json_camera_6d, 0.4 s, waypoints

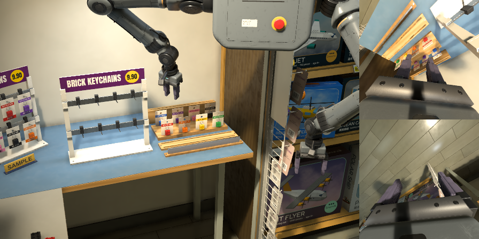R 538 212 1758, 2 90 43, -99 -6 16, 94. L -35 -114 1913, 5 73 68, -84 -34 43, 40. Base. Camera 992, -1 -90 -44
{"right": {"position": [0.538, 0.212, 1.758], "rotation": [-0.167, 0.430, -0.887, -0.986, -0.059, 0.157], "gripper": 0.094}, "left": {"position": [-0.035, -0.114, 1.913], "rotation": [-0.547, 0.593, -0.591, -0.836, -0.342, 0.430], "gripper": 0.040}, "base": [0.000, 0.000, 0.000]}

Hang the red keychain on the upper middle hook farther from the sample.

{"right": {"position": [0.538, 0.212, 1.758], "rotation": [-0.168, 0.430, -0.887, -0.986, -0.060, 0.157], "gripper": 0.094}, "left": {"position": [-0.007, -0.063, 1.964], "rotation": [-0.314, 0.729, -0.608, -0.949, -0.234, 0.210], "gripper": 0.040}, "base": [0.000, 0.000, 0.000]}
